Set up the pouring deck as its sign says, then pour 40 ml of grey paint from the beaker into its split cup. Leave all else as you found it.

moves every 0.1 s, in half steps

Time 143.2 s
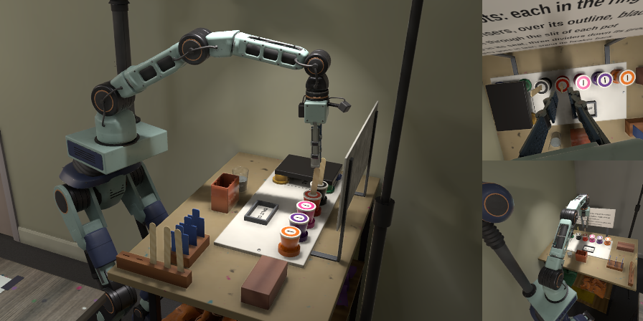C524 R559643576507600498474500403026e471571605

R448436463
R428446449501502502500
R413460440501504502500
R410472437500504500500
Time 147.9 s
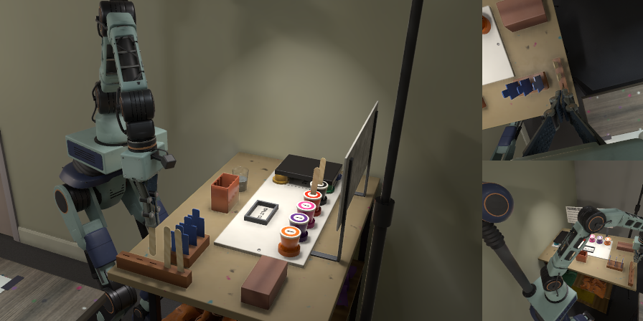C524 R451650500507600497460500408001e420549580

R530410517500502500500
R552422527
R571444540501502502500
R585464548
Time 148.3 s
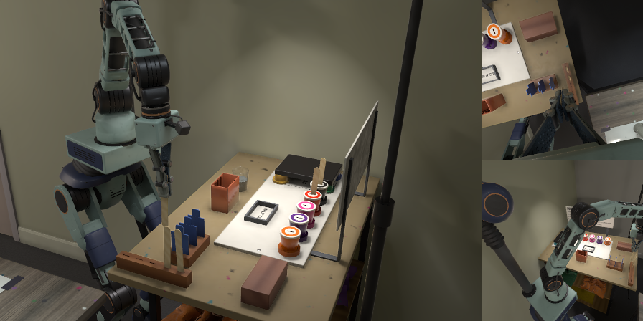C524 R461634506507600497459500409001e422545587

R591480551500502500500
R595488553502504499500
R594494552
R595498553502502499500
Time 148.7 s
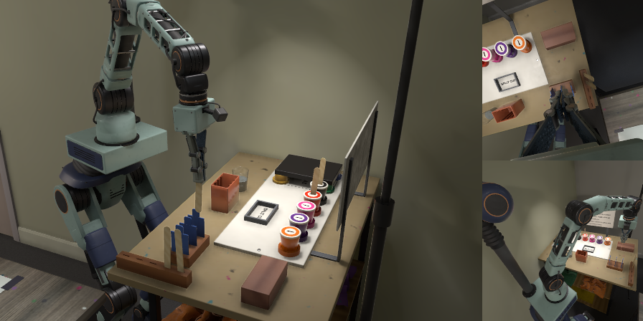C524 R481630518507600497457500410001e429544591

R592502553500502500500
R591504551499502498500
R594506552499502498500
R595504553
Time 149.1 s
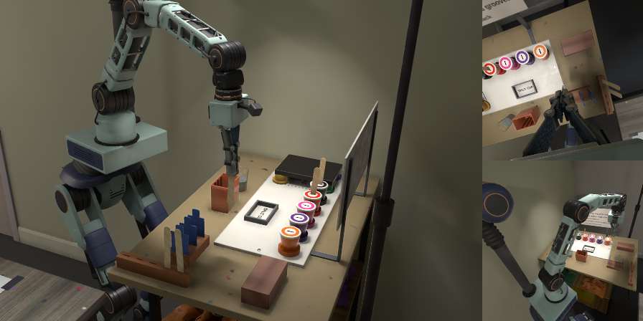C524 R501631529507600497456500410001e437546594

R592506553502502499500
R591508551502504499500
R594510552500506500500
R595512553499506498500
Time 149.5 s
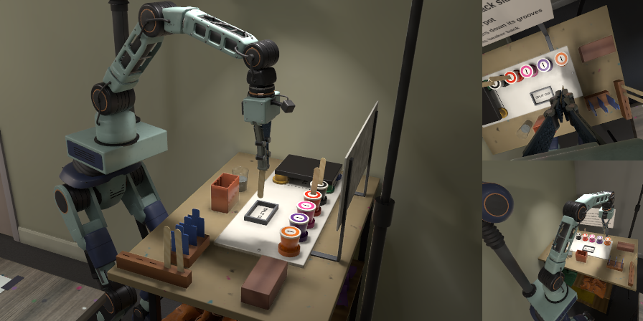C524 R521632541506600497453501412001e448552596

R592512553
R592512553
R591516551
R584520547
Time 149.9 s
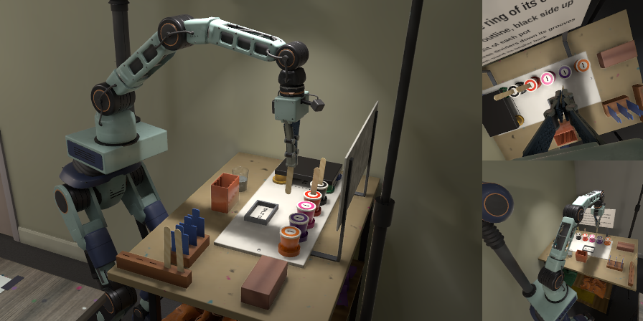C524 R541635552507600497452500412001e460562598

R575522542
R556528532
R531536518
R514536507
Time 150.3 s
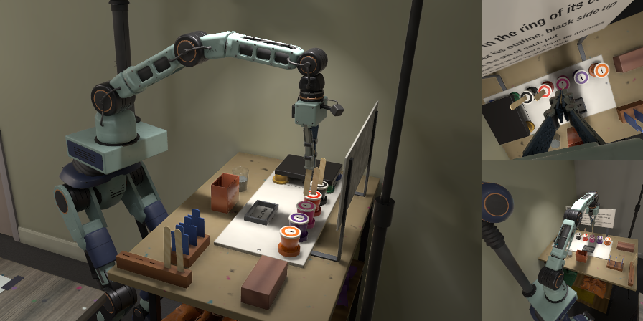C524 R553641559507600497452500412001e469572599

R504530502
R500516500
R500506500
R500500500
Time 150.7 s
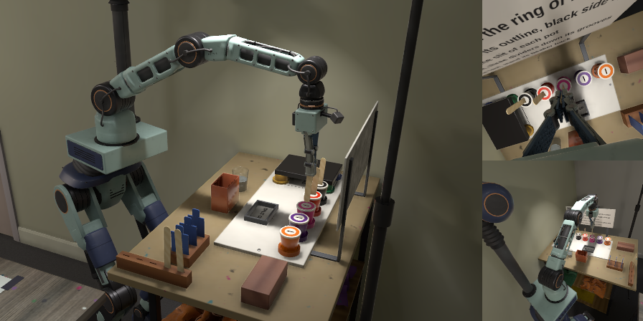C524 R554646559507600497452501412001e470573599

hold
hold
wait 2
R500504500
R500510500
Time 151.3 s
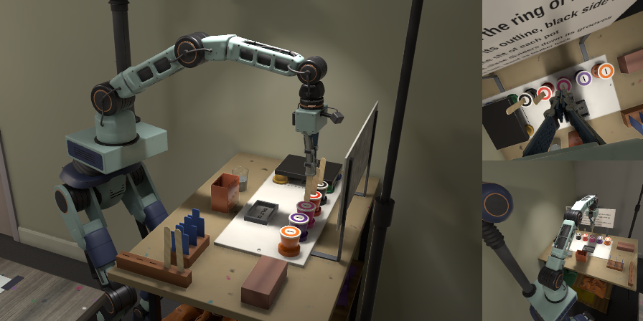C524 R554646559507600497452501412001e470572599

R499512498
R499512498
R500510500
R500512500
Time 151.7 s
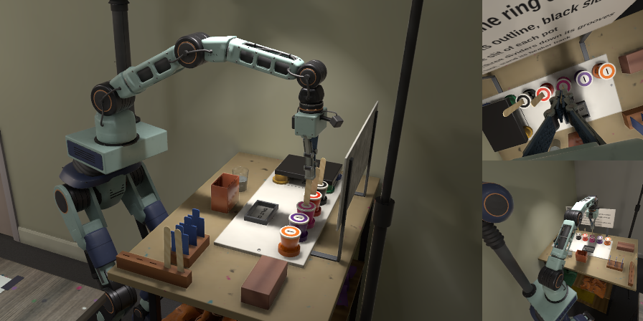C524 R554649559507600497452501412001e470573599

R500512500
R498512501
R498510501
R500510500
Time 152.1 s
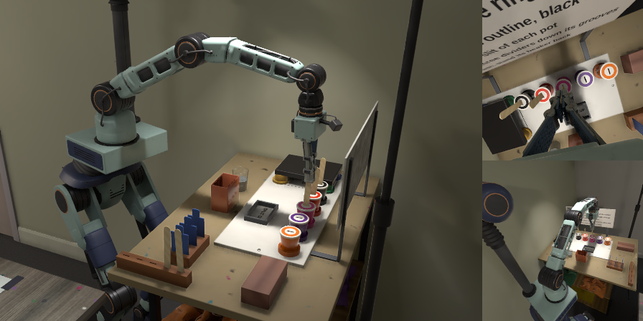C524 R553651559507600497452501412001e470573599

R500510500
R500512500
R500512500
R498512501
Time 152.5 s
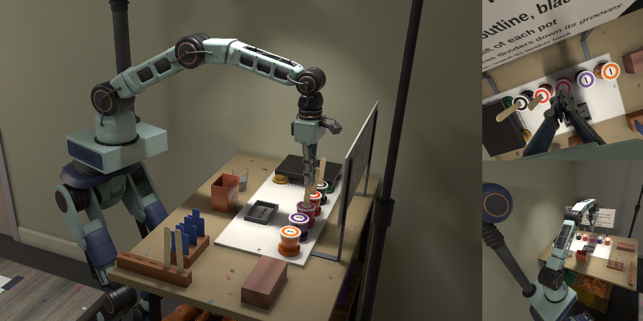C524 R553654559507600497452501412001e470573599

R498512501
R500510500
R500510500
R500512500
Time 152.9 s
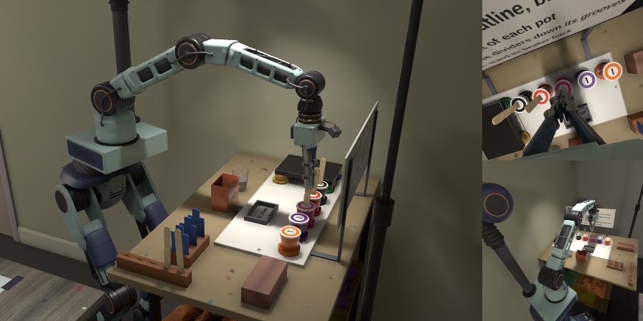C524 R553656559507600497452501412001e470573599

R498512501
R500512500
R500510500
R500512500
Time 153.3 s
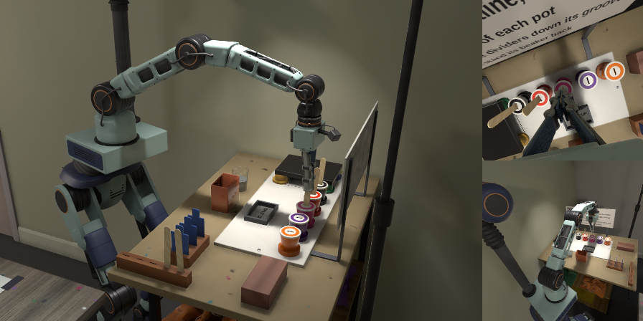C524 R553658560507600497452501412001e470574599

R498512501
R498512501
R500510500
R500512500
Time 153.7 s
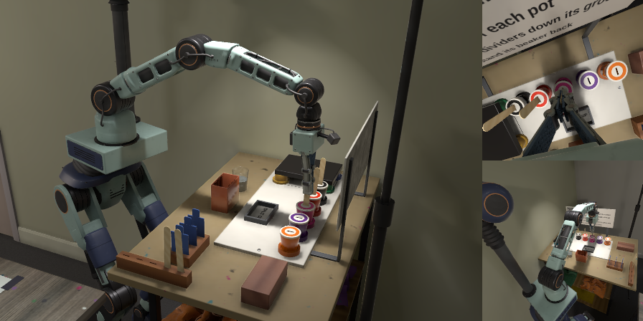C524 R553661560507600497452501412001e470574599

R500512500
R498510501
R498506501
hold
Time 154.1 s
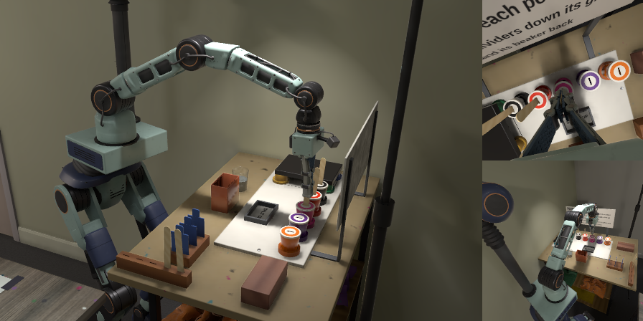C524 R553663560507600497452501412001e471574599

hold
R500500500500500500520
hold
hold
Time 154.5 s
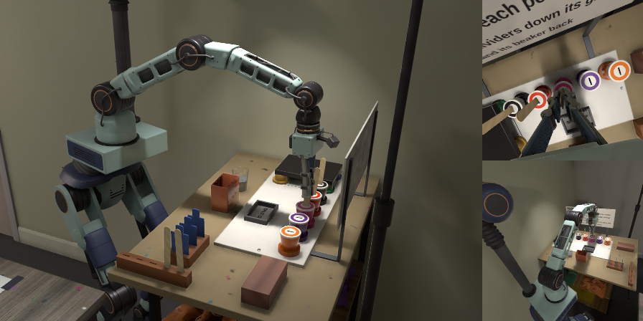C524 R553663560507600497452501412016e470574599

hold
R500498500
R500488500
R503472500
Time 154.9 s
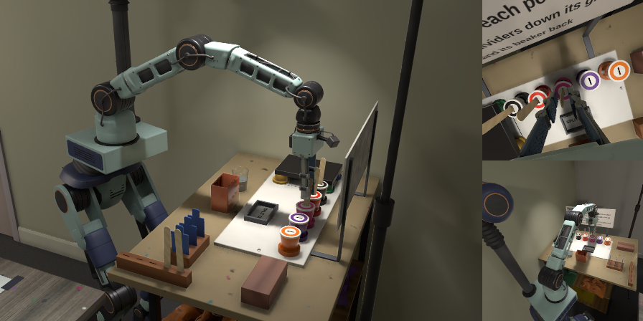C524 R553662560507600497452501412026e470574599

R501456502
R500444500
R500438500
R497436497
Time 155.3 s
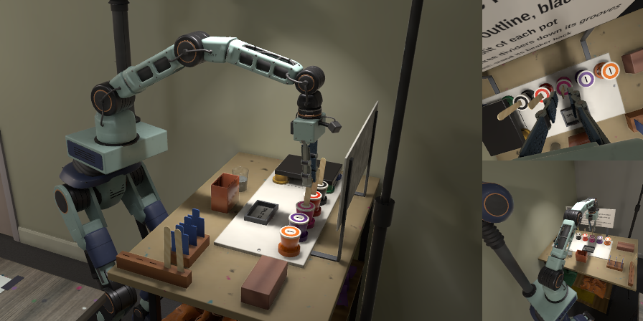C524 R553651560508600497452501412026e469572600

R487434490
R470432481
R446436464500498500500
R427450451
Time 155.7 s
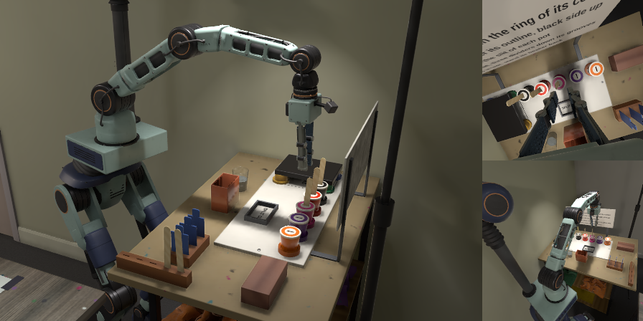C524 R547637556508600497452501412026e464565599

R418464444500498500500
R414474442500498500500
R411482442500496500500
R409486439
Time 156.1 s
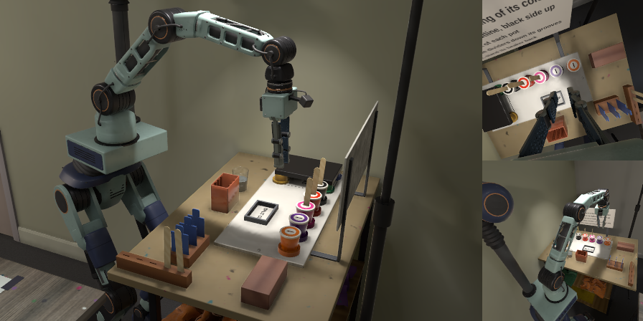C524 R528630543509600497454501411026e451554596

R409492439500498500500
R411498439500498500500
R409502439
R409504439498496501500
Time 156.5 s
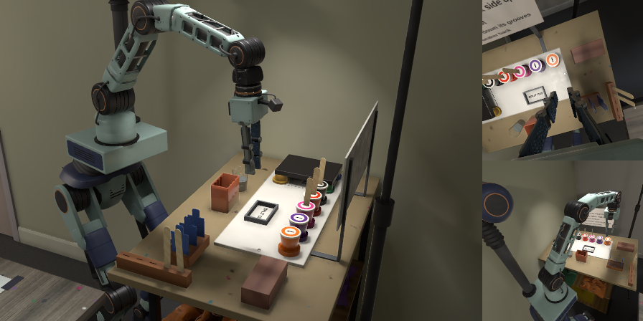C524 R511630531509600497455501410026e440549593

R409506439
R410510440500498500500
R411514439500498500500
R413516440500496500500
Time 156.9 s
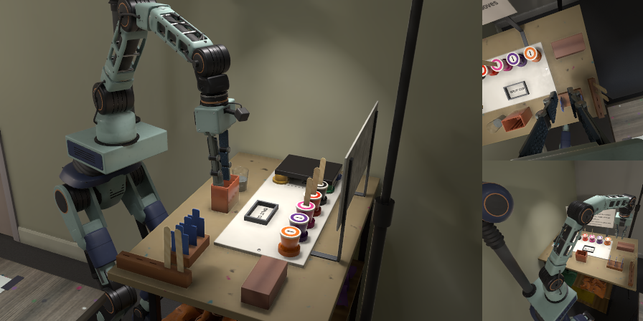C524 R492631518510599496457501410026e432547589

R411522442500496500500
R414526442499496498500
R414534442
R419540445
